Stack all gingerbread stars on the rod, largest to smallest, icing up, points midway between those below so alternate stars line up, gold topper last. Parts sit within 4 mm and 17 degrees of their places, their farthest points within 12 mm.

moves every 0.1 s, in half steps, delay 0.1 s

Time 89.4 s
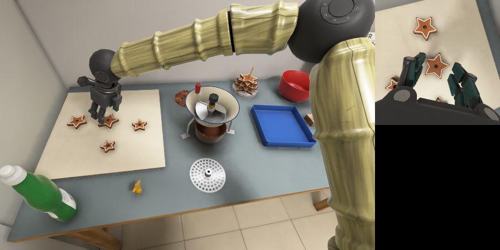C550 R429625362467593516542500591064e558528330

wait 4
R500500500
hold
hold
R502500500
hold
R500500500
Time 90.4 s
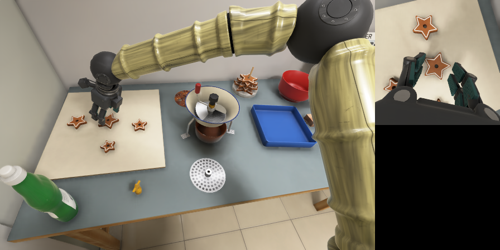C550 R429626362467593516542500591064e558529331

hold
hold
R500506500
R500514500
R500526500
R500532500
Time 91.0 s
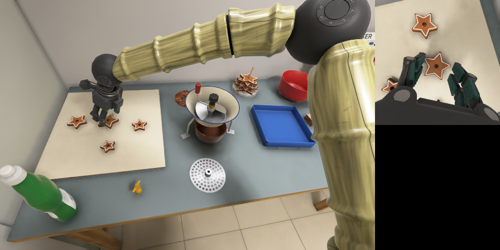C550 R429628362467593516542500591064e558529331

R500526500
R500516498
R500508498
hold
hold
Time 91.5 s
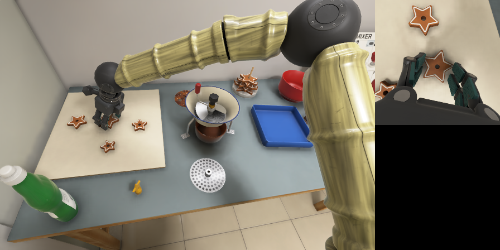C550 R429633362467593516542500591064e557531332

hold
R500500500500500498483
hold
R498500498
hold
hold
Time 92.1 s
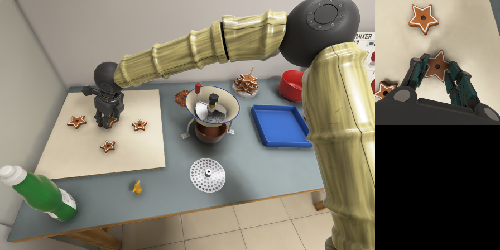C550 R429633362468593516542499591048e556531332

hold
R500486500
R502468502500502502500e509484493
R517444507500506502500e523472486
R535430515500510500500
R562432525500514500500
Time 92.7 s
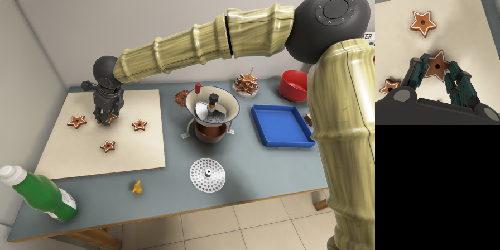C550 R430627363467593516544500590048e559528330

R583442537500514500500
R595456542500514498500
R597466544500516500500
R597470544500516500500e579482489
R599470544498516498500e577484486
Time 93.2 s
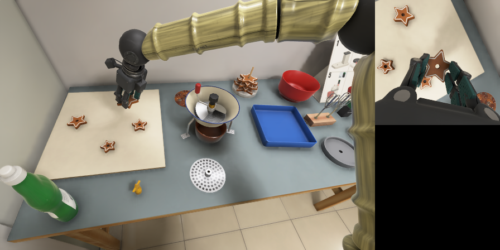C550 R452612372469593521556500583048e579521328

R599470542498514498500e577488486
R599470544500514498500
R599472544500516498500
R599472542500516500500
R599470544500516500500
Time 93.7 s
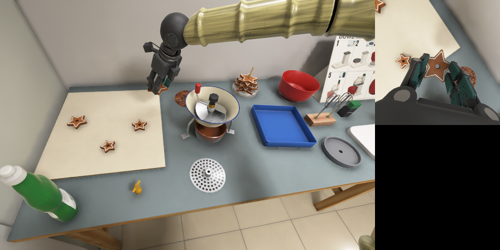C550 R479604385473593524567500574048e601518324

R599470544500516498500
R599470544500516498500
R597470544500516498500
R599470544500516498500
R599470544500514500500e556504479
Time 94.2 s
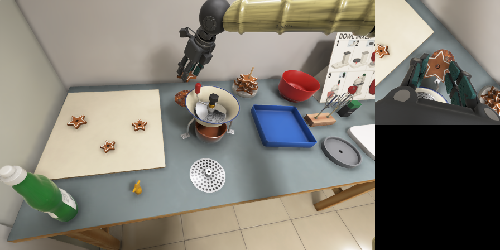C550 R506596397477593528577500563048e621520320

R599470542500514500500e552504478
R597468542500516498500e550508480
R597470542500516498500e546510484
R597472544500516498500
R599470544500516498500
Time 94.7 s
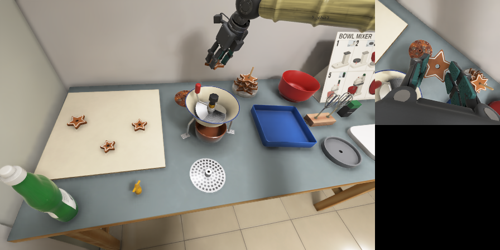C550 R534588410481593531585500552048e636522314

R599470544500516498500
R599474544502516498500
R599480544502516498500
R599496544500516500500
R595512542500514500500
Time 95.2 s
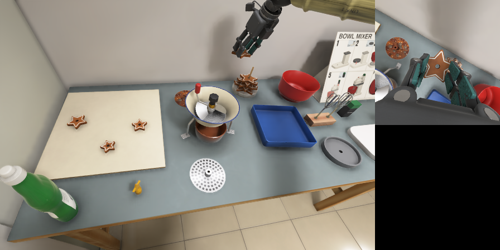C550 R564581424486593534593500537048e649528311

R579538535
R558554527
R533560515
R516554505
R504538500
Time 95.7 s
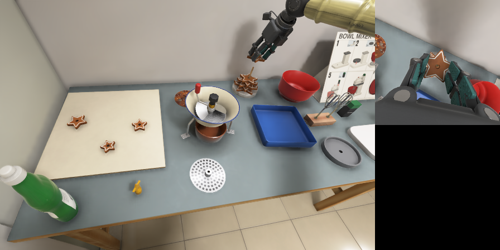C550 R580592431488593534594500533048e655535312

R500520500
R498508498
hold
hold
hold
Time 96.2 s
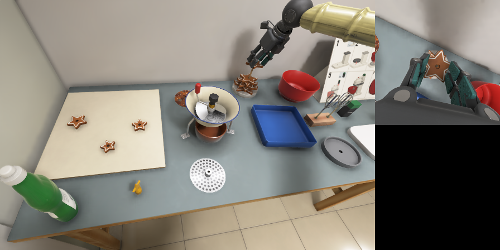C550 R581598432488593534594500533048e656537312

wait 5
R496498500
hold
R498496498
hold
hold
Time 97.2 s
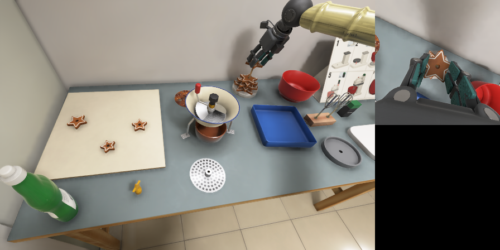C550 R581598432488593534594500533048e656537312

R500506498
R502512498
R502516498
R500516498
R498510498
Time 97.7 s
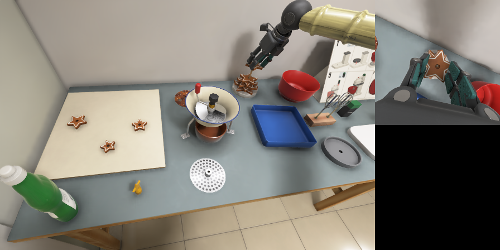C550 R581601431488593534594500533048e656538313

hold
hold
R500508500
R498520500
R498536500e498502504
R500546498e499506506
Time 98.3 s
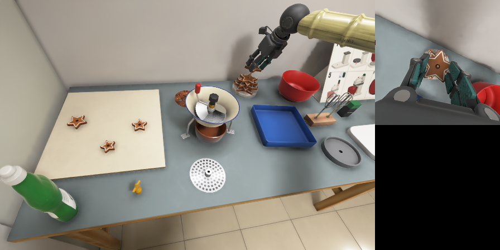C550 R581604431488593534594500533048e657539313

R498546498e501512506
R498540498e501512506
R500528500e502508504
R500514498500500500511e502506504
R498504498e502504502
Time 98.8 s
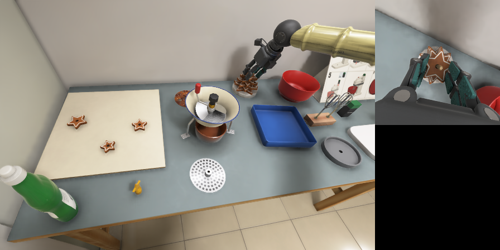C550 R581615431488593534594500533048e657541315

hold
hold
hold
hold
R500486498
R498468498
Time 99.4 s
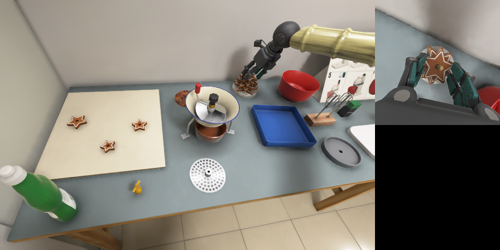C550 R581616431488593534594500533059e657542315

R498440498
R496418498
R485406493500498500500
R467408487500494498500
R440428477500492498500
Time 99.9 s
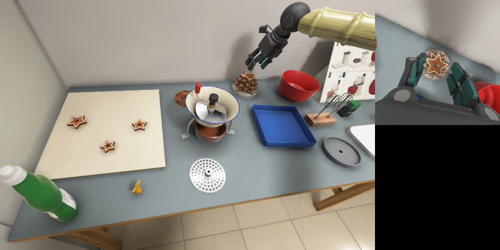C550 R580599431488593534594500534059e656537312

R414456467500492500500
R401482462500492500500
R399500461500490500500
R399512459500490500500
R399516459500492502500
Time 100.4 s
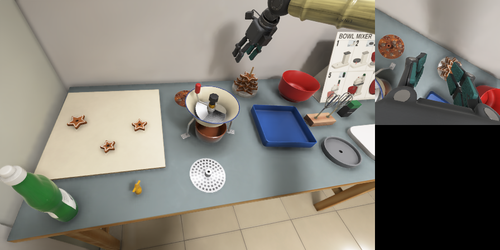C550 R556589421486593533591499542059e644527314

R397518459500492502500e451476510
R399520459500490502500
R397518459500490500500
R399518459500490500500
R399520459500492502500
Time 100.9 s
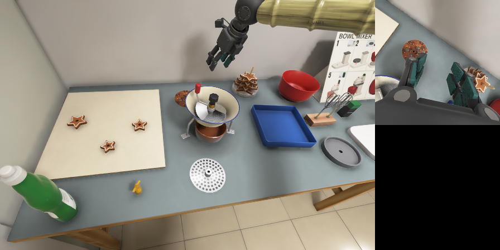C550 R531594411483593532587499548059e632522316

R399520459502492502500
R399518459502490502500
R399518459500490500500
R399520461500490500500
R399518461500490502500e425488510
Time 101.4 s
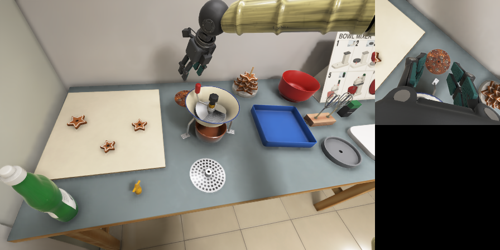C550 R503600400480593531583499556059e614518320

R399518459500492502500e425490508
R399518457500492502500e425494510
R399520459500490500500
R399520461500490500500
R399520461500490502500
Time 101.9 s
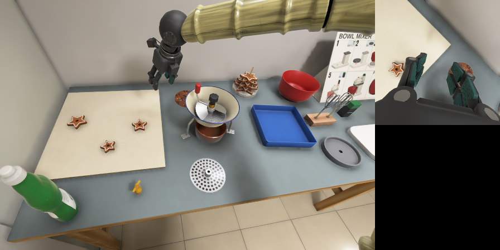C550 R473606387478593529578499563059e588516324

R401518460502492502500
R401518460502492502500
R399518459500490502500
R399520461500490500500e416512499
R401520460500492500500e412512495
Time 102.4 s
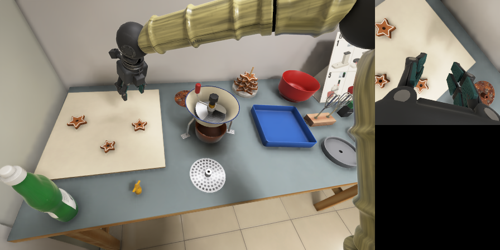C550 R448611377475593527573500569059e570518325

R399518459500492502500e416516493
R399518459502490502500
R399520461502490502500
R401520460500492500500
R409520462500492500500
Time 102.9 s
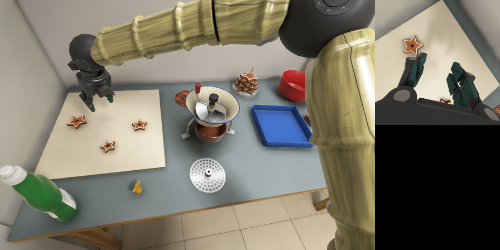C550 R420616366473593525566499575059e546523323

R420522467502492502500
R440526475
R457528484500498502500
R477524492
R490518495
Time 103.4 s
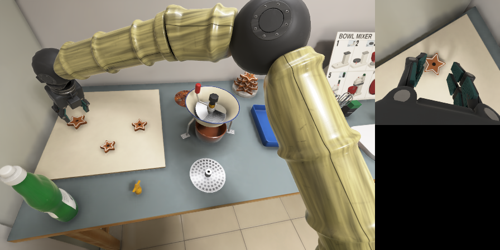C550 R401623358471593524563500578059e530531321

hold
hold
hold
hold
R500500500
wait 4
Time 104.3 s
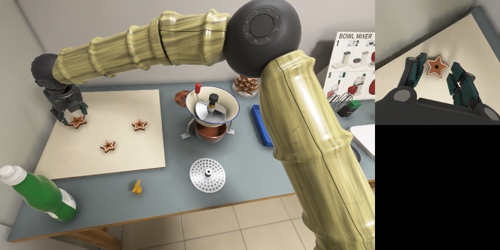C550 R400625358471593523562500578059e528533321

R502500500
R502502500
hold
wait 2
R500506500
R500514500e492500495
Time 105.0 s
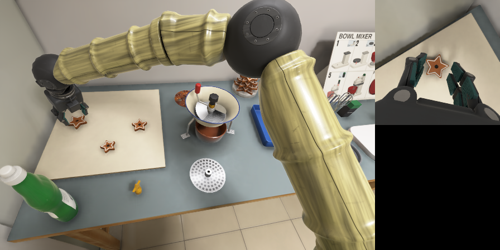C550 R400626358471593523562500578059e528533321

R500526500e490504497
R500530498
R500528500
R500520500
hold
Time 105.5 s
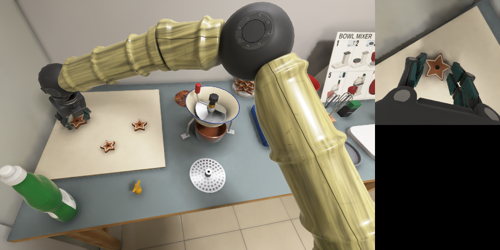C550 R400633358471593523562500578059e527534321

hold
R502498500
hold
R500500500500500500483
hold
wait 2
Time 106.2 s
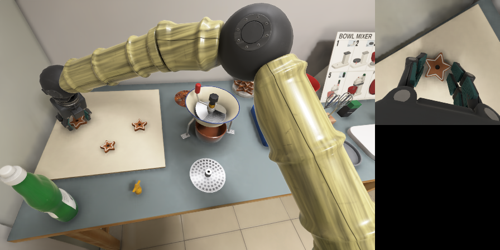C550 R400633358471593523562500578059e526535322

hold
hold
hold
hold
R500486500
R502472500
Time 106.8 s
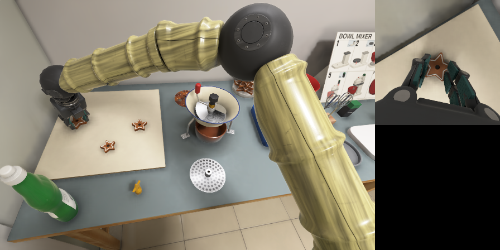C550 R400633358471593523562500578043e527534322

R516460505500504500500
R535456513500510500500
R562458525500514500500
R585464535500518500500
R599472540500520500500e570456498
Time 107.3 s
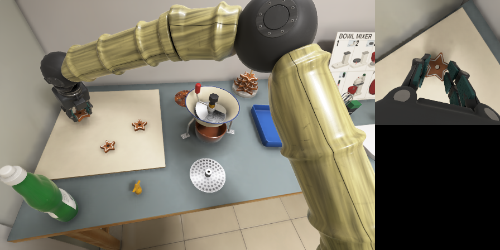C550 R410623362473593526569500573043e538526321

R599478538500518498500e569458496
R599478538500518498500e568464498
R599478540500520500500e571468496
R601478541498520500500e569472496
R599480538498520498500
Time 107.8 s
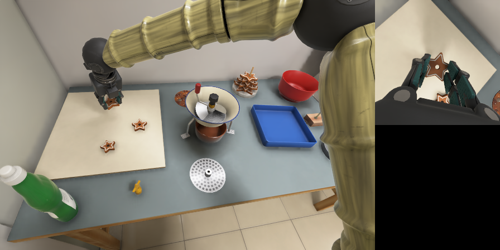C550 R435617372477592531580500561043e554517320

R599478540500520498500
R599478540500520498500
R599478538500520498500
R599478540500520500500
R599480538500520500500
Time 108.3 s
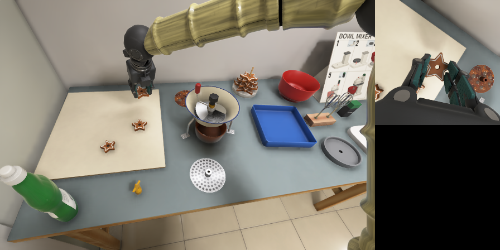C550 R462611384483593534589500545043e573511319

R599478540500520498500e561484487
R599478538500518498500e557486485
R597478538500518498500e557490485
R599478540500520500500e557494487
R601478541500520500500
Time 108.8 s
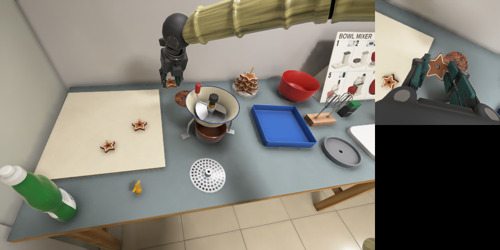C550 R489605395490593536596500528043e591508315

R599478538500520498500
R599478538500520498500
R597478540500520498500
R599478540500520498500
R599478538500520500500
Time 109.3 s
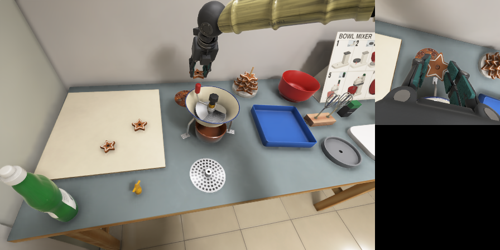C550 R519599407497593537600500508043e610508312

R599480536500520500500e541500485
R599478538500520498500
R597478540500520498500
R597478538500520498500
R601478539500520498500
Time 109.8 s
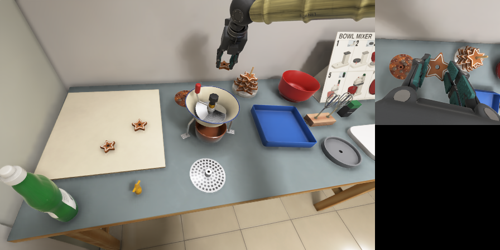C550 R544594417503593537600500491043e620509309

R599480538500520498500
R597484538500518500500
R589496536500516500500
R580512531502512498500
R554526523502508498500e512510505
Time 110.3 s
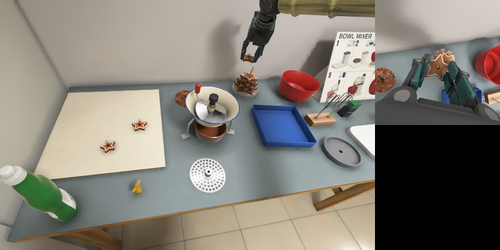C550 R571590428509593535596500474043e630513309

R531534513
R514528505500500498500
R504520500
R500508500
hold
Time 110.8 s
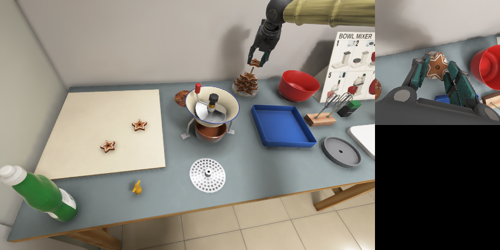C550 R580597432511593536596500470043e633516310

hold
R498498498
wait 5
R498498498
hold
R498498500
R498498500
hold
hold
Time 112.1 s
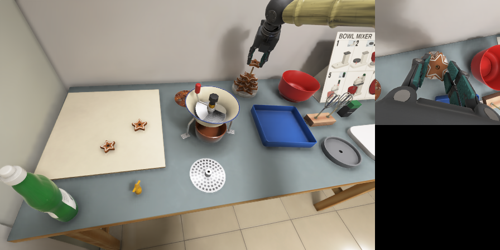C550 R580597432511593536596500471043e632516310

R500504498
R500512496
R500518496
R500516498
R500510500
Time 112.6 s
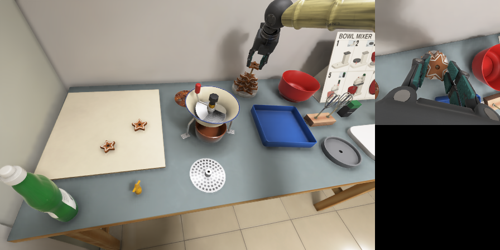C550 R580600432512593536596499471043e633516311

hold
R498498498
hold
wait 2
R500512500
R500526500
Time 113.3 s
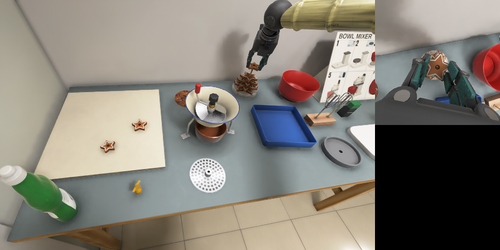C550 R580601432511593536596500471043e633517311

R498540500
R498546500
R500538498
R500524498500500500511
hold
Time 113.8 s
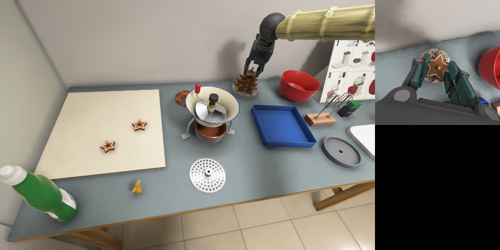C550 R580612432512593536596499470043e633519314

R498500498
hold
hold
hold
R498486500
